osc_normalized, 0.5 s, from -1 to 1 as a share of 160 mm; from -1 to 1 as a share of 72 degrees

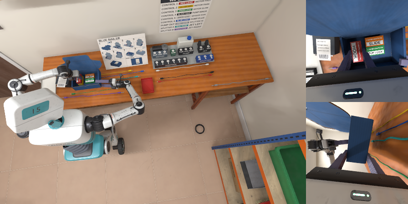R 459 -167 914, 15 99 -1, -1 -1 -100, 73. L 508 -2 946, 24 1 -97, 3 -100 0, 40. Base. Camera -200 -592 2217, 32 -3 -95, -10 -100 0

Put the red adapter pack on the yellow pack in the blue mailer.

[0.000, 0.000, 0.000, 0.000, 0.000, 0.000, 0.01, -0.003, -0.002, -0.069, 0.003, 0.001, 0.001, 0.13, 0.000, 0.000, 0.000]
